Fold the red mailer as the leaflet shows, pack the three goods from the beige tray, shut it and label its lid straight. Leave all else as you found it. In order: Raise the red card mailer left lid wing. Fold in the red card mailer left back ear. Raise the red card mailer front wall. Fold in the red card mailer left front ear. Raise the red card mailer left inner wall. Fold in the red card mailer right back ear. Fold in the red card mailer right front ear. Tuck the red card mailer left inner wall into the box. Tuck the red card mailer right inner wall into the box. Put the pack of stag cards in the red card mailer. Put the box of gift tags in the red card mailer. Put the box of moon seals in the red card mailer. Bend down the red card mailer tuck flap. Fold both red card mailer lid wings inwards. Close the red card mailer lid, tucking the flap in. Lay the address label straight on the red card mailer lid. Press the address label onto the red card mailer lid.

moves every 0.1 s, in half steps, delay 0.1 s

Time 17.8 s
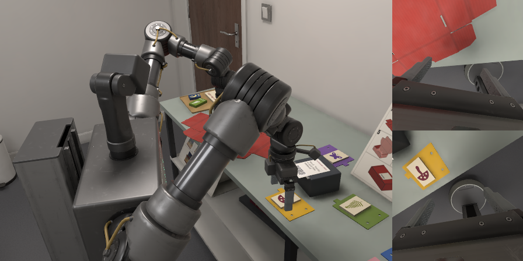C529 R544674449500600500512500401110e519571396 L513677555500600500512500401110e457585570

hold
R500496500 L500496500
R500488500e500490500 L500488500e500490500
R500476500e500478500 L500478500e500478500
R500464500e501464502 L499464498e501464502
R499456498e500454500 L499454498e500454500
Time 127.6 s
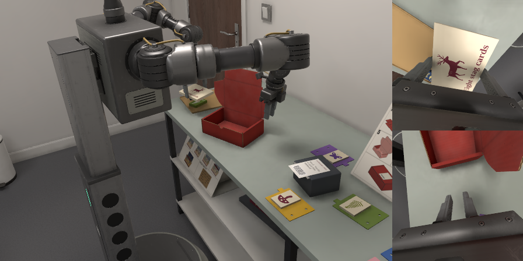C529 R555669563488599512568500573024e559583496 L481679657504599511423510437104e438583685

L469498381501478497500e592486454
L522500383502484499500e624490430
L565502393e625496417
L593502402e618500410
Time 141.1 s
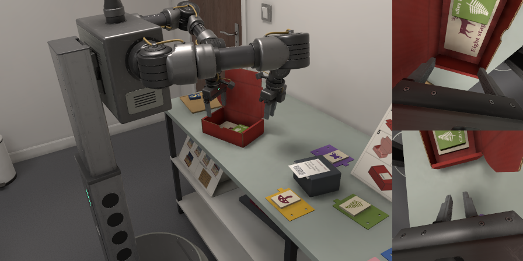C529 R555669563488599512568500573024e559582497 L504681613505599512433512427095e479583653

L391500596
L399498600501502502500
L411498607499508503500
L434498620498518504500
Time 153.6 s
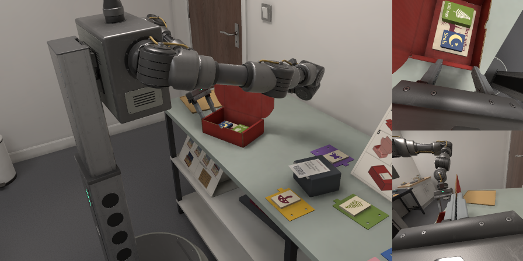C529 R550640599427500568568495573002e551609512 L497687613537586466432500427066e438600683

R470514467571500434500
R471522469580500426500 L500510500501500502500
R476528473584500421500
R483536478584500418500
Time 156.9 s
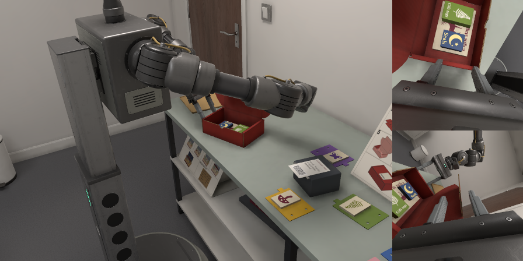C529 R544649591427500568513402514056e552617493 L497687613537586466432500427066e438600683

hold
hold
R517500486493504505500 L491494516503500505500
R549500462481512511500 L483466543510500510500
R569502448467522513500 L484440572516500516500e496416515
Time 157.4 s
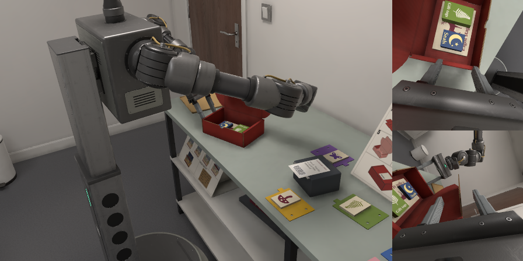C529 R544649591427500568513402514066e552617493 L496687613536587466432500427066e438600683

R568506454459532514500 L486430592524500525500e512394507
R556512469453540513500 L492436605529500531500
R552518477452544511500 L502440610530498533500
R551520482450544508500 L521450609530498533500
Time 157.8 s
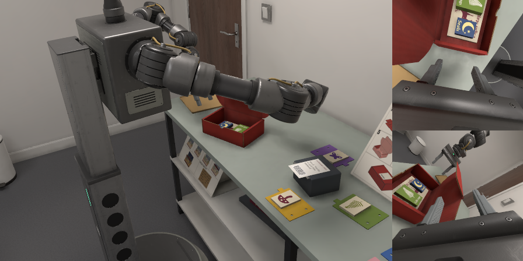C529 R556650583440512579526409534066e553615480 L494676628524594477432500427066e439583685

R547520487448542506500 L547458601529500531500
R543520492446538506500e505478479 L566468579525500526500
R539522497443536502500 L573476550519500521500
R536524502442532501500 L559486523513500513500e568478451
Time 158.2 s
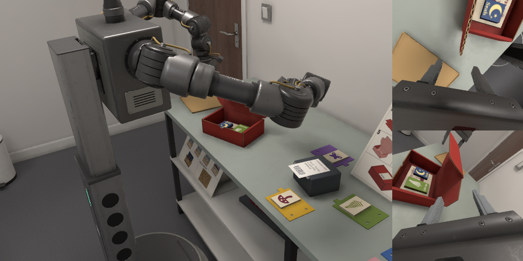C529 R565654581461537584541425552066e553612471 L501668647506600494432500427066e450572679

R530520509442528496500 L533492509
R525522512439526496500
R521520517438524494500
R520522518438522494500
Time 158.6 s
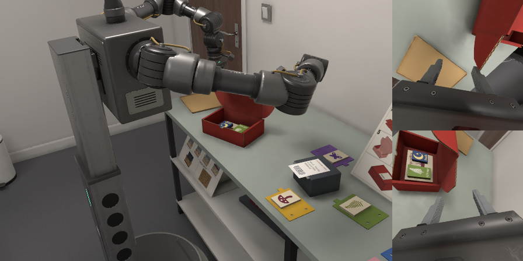C529 R571658581477567571553447567066e557604478 L508666649500600500432500427066e458569672

R521522517438522494500
R518522516435520494500
R514520517435520494500e466426673
R505520521434516489500e442422692 L500500500
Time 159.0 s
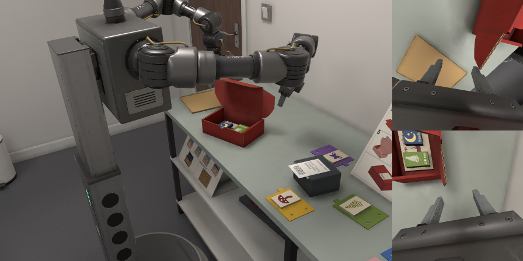C529 R575662584488590542561474574066e557593501 L508666650500600500432500427066e458569673

R495522521435514484500e414438700
R491516518447508483500e408468674
R493504515e436486604
R498502504e475500539
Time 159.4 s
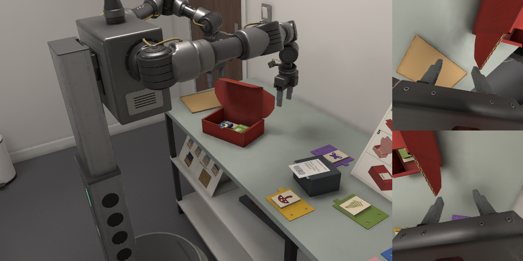C529 R575666588498600504567498574066e544581535 L508666650500600500432500427066e458569672

hold
R501502494500500500500
R500502500
hold
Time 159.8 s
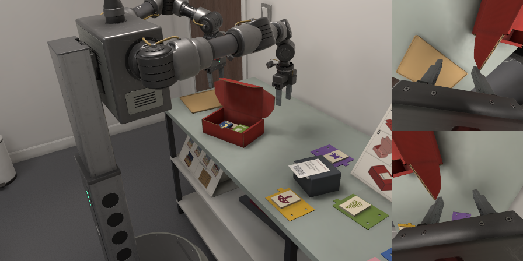C529 R575666588500600500568500574066e541581540 L508666649500600500432500427066e458569672

hold
hold
R501500497
hold
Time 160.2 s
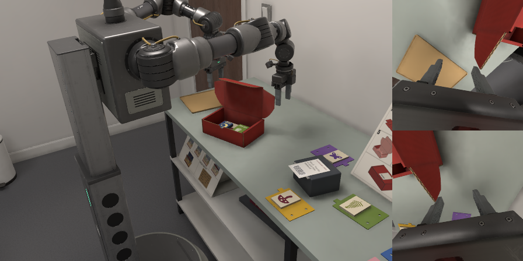C529 R575666589500600500568500574066e540582541 L508666650500600500432500426066e458569672

L502500499
hold
hold
hold
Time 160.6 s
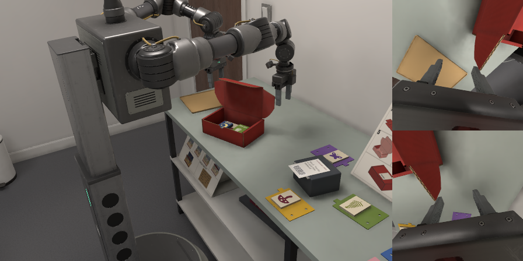C529 R575666589500600500568500574066e540582540 L508666650500600500432500426066e459569672

hold
R495502506 L507502493
R489506512 L515506487
R487506516500502500500e493498512 L516506484
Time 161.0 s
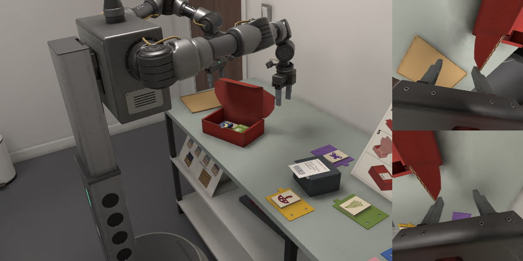C529 R575666589500600500568500574066e540582541 L509666649500600500432500426066e459569672

R490504510e498492504 L513502487
R488500503 L505500487500502500500
R482500498 L502500482
R472500490 L496500473
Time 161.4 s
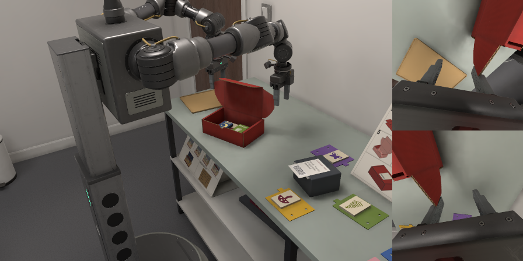C529 R573667590500600499568500573066e540581541 L510667648499600500432500427066e461570670

R464500486 L492500467
R458500485e527480458 L492500460
R456502489e522482465 L494500456
R451502492 L499502452
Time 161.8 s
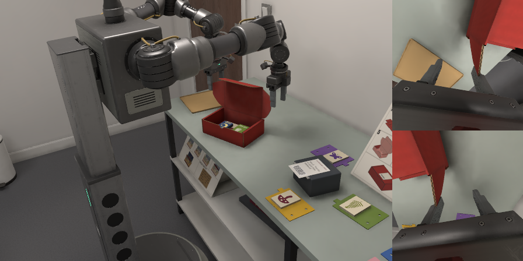C529 R568667587500600500568500573066e545578534 L508667643499600500431500428066e461570670

R450502498501500502500 L502502450
R450502508500494500500 L513502448500504500500
R449500518500488500500 L521498449500510500500
R453498527500478500500 L528498456500522500500
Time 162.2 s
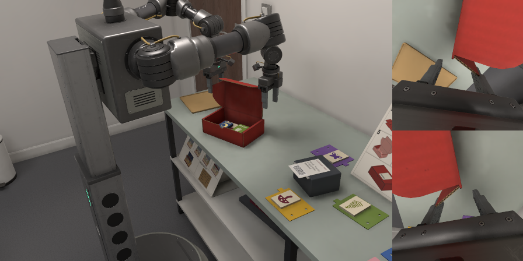C529 R560667586500600500567500574066e547577530 L507667634500600500431500428066e465570667

R462498529500472500500 L530498465500528500500
R476498521500478500500 L521498478500522500500
hold
L501500497499502498500
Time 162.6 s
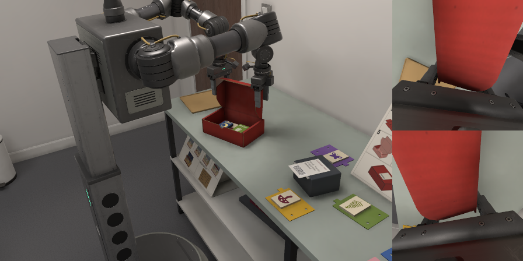C529 R553667590500600500555500583066e545576534 L513667627499600500421500439066e471570662

hold
hold
L500500500500500500500
R499502498503500498484 L499500498502500499484
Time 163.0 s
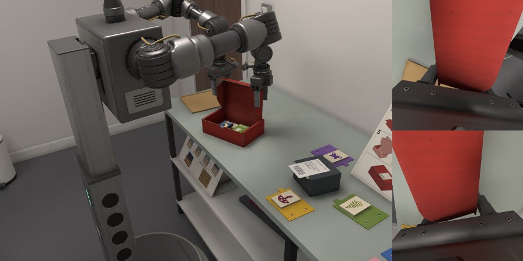C529 R552666590500600500555500584066e545576534 L513667627500600500420500440066e470570662

R495502496508500494500 L497500495505500494500
R489506491514500488500 L493504490514500488500e506490491
R485510486519500482500 L489510483521500481500
R483514482525500476500 L485514481526500478500
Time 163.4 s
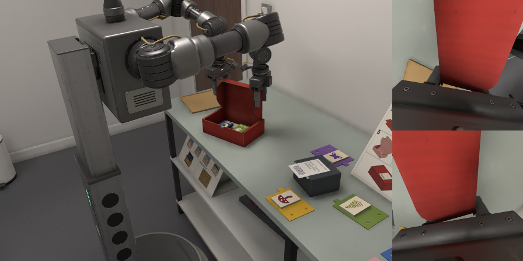C529 R552667590503600504554495584050e547576530 L512667627503600503420505440050e471570662

R485514481528498474500e528510442 L483514482528500474500
R484516484528496474500e522510454 L484516484528502474500
R485516486525494473500 L485516486529506475500
R481520479520492479500 L480520482522508483500
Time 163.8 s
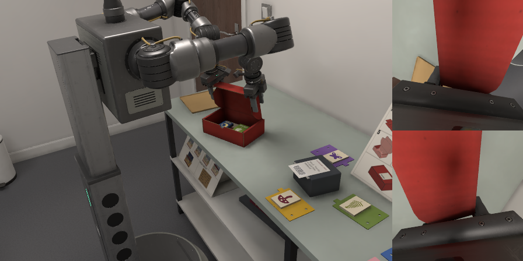C529 R549669587519596520551473582050e552578520 L509669624519596520422527443050e476570656

R475522471507490488500 L474522472511512495500
R471528464492490503500 L466528468497512509500
R468530464479490515500 L465530466485510520500
R474528472478494517500 L472528473482506520500
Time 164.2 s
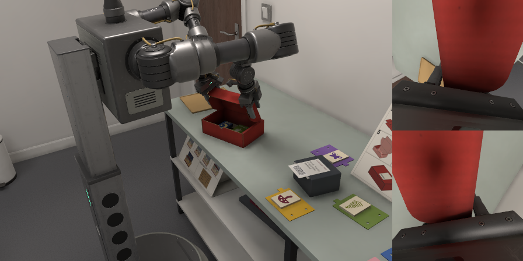C529 R545673582526592528543463582050e554581515 L505673619526593527421536451050e481573649

R484516487 L485516486487502513500
R494508495493500505500
L499502498
hold
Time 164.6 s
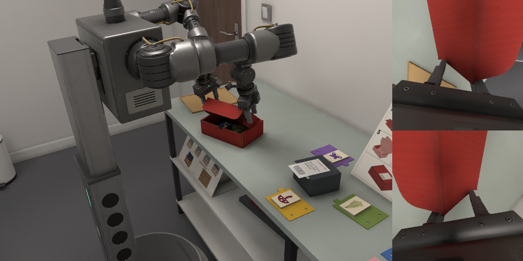C529 R541677578518596520543474586050e554582516 L501677616518597519417525451050e480576652

hold
L497486517491484504540
L494472531481468511540
L487466521470462520540
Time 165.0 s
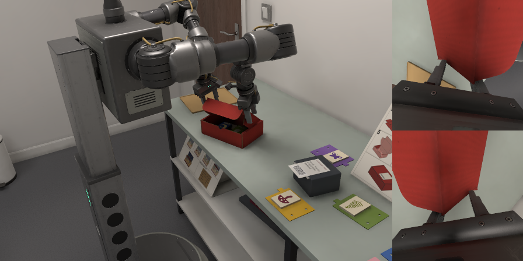C529 R541677578518596519543475586050e553582517 L501676616517597518417524449050e479576653

L481470496464472529540e458482545
L475476471462482536536
L480478460462486536500
L499484445467488533500
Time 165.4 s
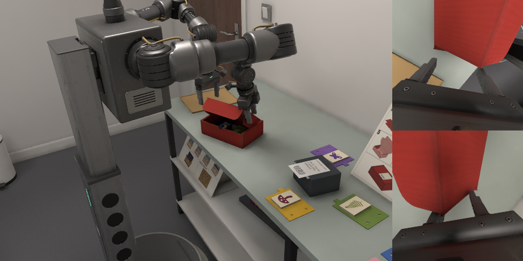C529 R541677578518597519544475586050e553582517 L498671617498600499428498431097e470572662

R500500500 L524488435475492524500
L556494423486496515500
L572500422
L559506441
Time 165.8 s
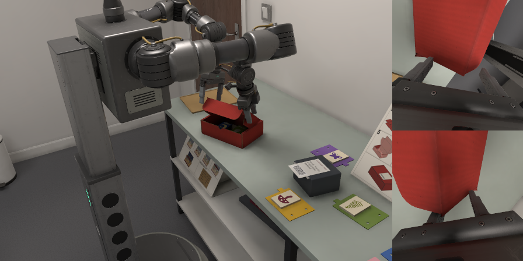C529 R541677578518597519544475587050e553582517 L501668606482597481434474429104e474575658

L531510464
L510510486
L503510491
L504508495
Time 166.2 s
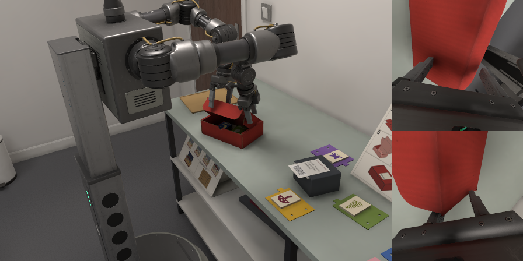C529 R541677578518597519544475586050e553582517 L509670597481596481435473429104e481577650

hold
hold
hold
hold
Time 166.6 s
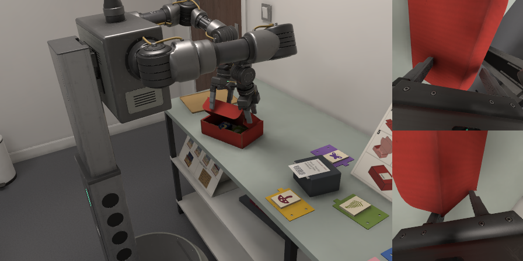C529 R541677578518597519543475587050e553582517 L510671596482596481435473429104e482578649

hold
hold
L498500501
hold
hold
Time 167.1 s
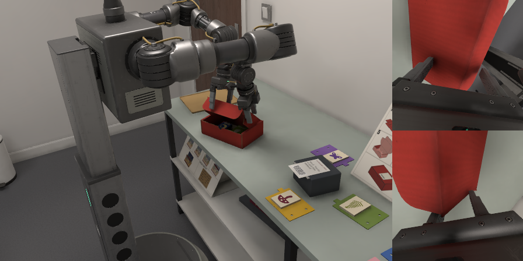C529 R541677578518597519544475586050e553582517 L509671597482596481435473429104e481578649

hold
L499506498505500494465e502494499
R502500499501502504500 L498514497511502488500e504492492
R507500493502510518500 L499520498518502483500e508496487
R514498485506522534500 L503524501519502482500e510504483
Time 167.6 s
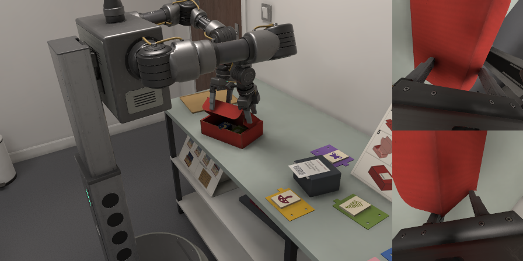C529 R541677578517597519544475586050e553582517 L509672597485598484434478429092e482577649

R518498480509530545500 L505524504521500481500e513502479
R518504483508532548500 L508524504521500481500e515500475
R503532493505522550500 L507518507519500482500e513500477
R488562503502514549500 L505514507514500485500e509506484
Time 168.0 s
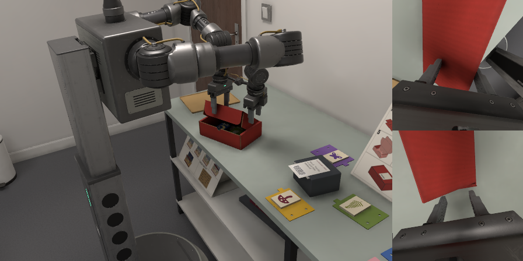C529 R544676575497598522562485577050e557585505 L510675597497600497432496427070e484577645

R486562507500506536500 L501510504510500490500
R493540505 L501508504507500495500
R498524501501500504500
R499520498
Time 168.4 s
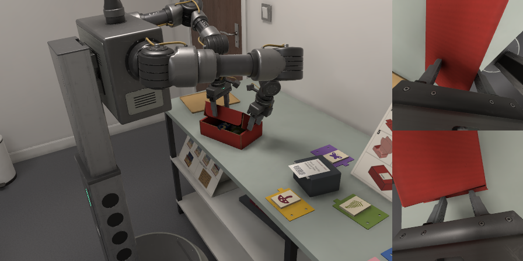C529 R542686576475594523569500573050e556595504 L510677598504600504432506427070e485577642

hold
L500504500
hold
hold
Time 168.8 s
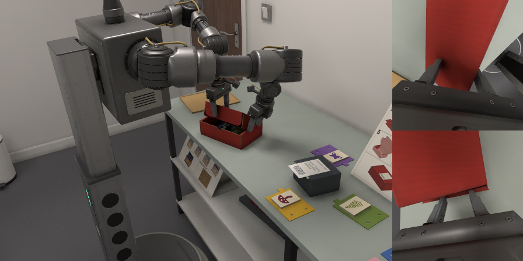C529 R542687576475594524569500573050e556596503 L510677598505600505432507427070e485578642

L495510493505500497500
L489514488507500493500
L488518486510500490500
L491518487510500490500
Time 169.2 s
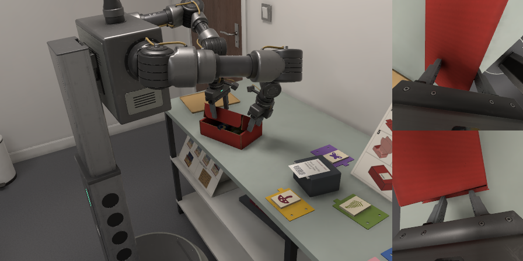C529 R542687576474594524568500573050e556596503 L509678597509599509432512428070e487578640

L493518490509500492500
L493518490505502494500
L493516490503502498500
L493514490
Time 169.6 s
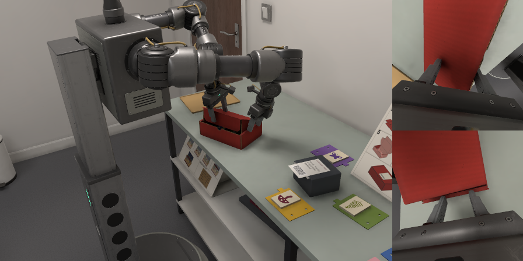C529 R542687576474594524568500573050e556596503 L508681596515598515433521429070e489580635

L494508492
hold
hold
L498504497
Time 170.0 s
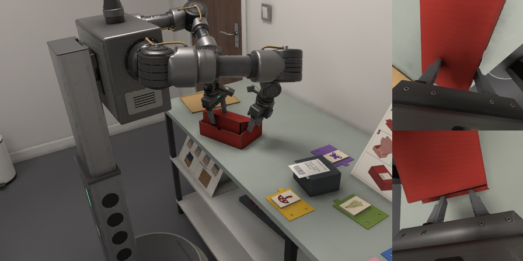C529 R542687576474594524568500573050e556596503 L508682595515598516433522429070e490581633

hold
L495504493495500503520
L489506488495498506500
L486510483491496508500
